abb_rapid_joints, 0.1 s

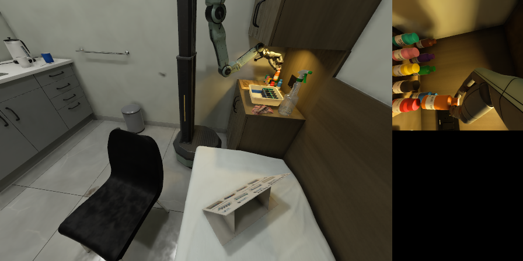R joints -30 15 110 -30 -67 -21, 680 199 1028, 54 -46 -71, 78 59 22, 7, tips 19 38 149, 21 74 150, 8 54 76, -14 51 67. Torso joints 683. Base. Camera 164 -1278 1375, -11 78 -62, 99 17 3
MoveAbsJ [-29.5,14.8,109.9,-29.6,-66.7,-21.5], vmax, fine, tool0;
g_MoveTo 7.2;
Set_thumb [19.3,37.6,148.5];
Set_index [21.0,73.8,149.7];
Set_middle [8.1,54.1,75.9];
Set_ring [-13.6,50.5,67.5];
Set_torso [682.7];
Set_base [0.0,0.0,0.0];

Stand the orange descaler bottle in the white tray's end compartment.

MoveAbsJ [-27.5,11.1,114.0,-32.7,-69.1,-19.8], vmax, fine, tool0;
g_MoveTo 0.0;
Set_thumb [20.4,52.7,144.3];
Set_index [23.6,60.2,145.4];
Set_middle [8.1,54.1,75.8];
Set_ring [-13.6,50.1,68.3];
